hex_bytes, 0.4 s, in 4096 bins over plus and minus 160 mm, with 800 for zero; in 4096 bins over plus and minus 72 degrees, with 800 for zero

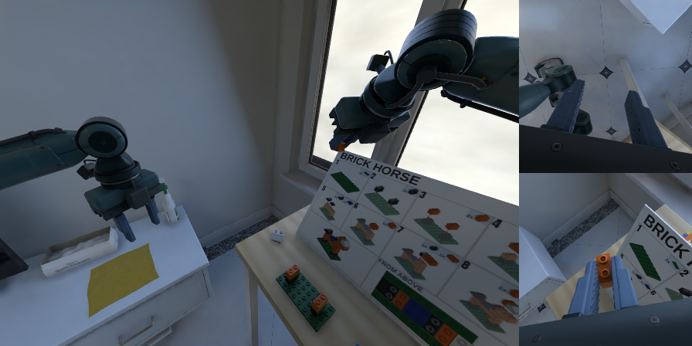R 182 127 379, -8 74 67, 99 0 12, 15. L -265 295 288, 0 100 0, 47 0 88, 46. Base. Camera 448, 0 48 88, 100 0 0

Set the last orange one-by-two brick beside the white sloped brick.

5863F5AF970885E8FCFFF800800800800800800940800800800
